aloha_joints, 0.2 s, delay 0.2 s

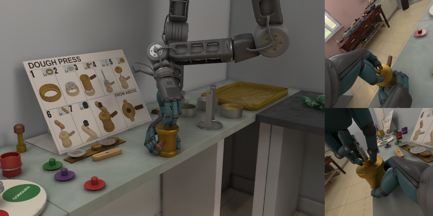R joints 1 9 -72 64 64 13 13, 225 167 781, -15 80 -58, 98 18 0, 57, tips 15 10 125, 23 79 125, 7 86 125, -10 43 56. L joints -27 -2 -29 107 -45 -105 120, 227 165 868, -1 1 -100, 9 -100 -1, 17, tips 15 -30 124, 24 -62 125, 6 -63 124, -10 -40 63. Torso joints 556. Base. Camera 530 1165 1215, -27 -92 -28, -96 27 1
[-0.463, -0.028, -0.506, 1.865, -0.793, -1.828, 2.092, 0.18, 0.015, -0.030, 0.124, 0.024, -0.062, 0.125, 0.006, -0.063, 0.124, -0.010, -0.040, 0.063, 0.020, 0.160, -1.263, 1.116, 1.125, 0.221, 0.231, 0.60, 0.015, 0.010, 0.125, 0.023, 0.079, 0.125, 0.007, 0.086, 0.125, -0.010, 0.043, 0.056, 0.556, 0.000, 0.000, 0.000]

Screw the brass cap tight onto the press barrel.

[-0.479, 0.046, -0.557, 1.890, -0.793, -1.764, 2.011, 0.02, 0.018, -0.053, 0.115, 0.022, -0.048, 0.120, 0.006, -0.053, 0.120, -0.010, -0.040, 0.058, 0.021, 0.158, -1.261, 1.115, 1.127, 0.217, 0.230, 0.44, 0.017, 0.038, 0.120, 0.022, 0.071, 0.124, 0.007, 0.069, 0.122, -0.010, 0.043, 0.056, 0.556, 0.000, 0.000, 0.000]
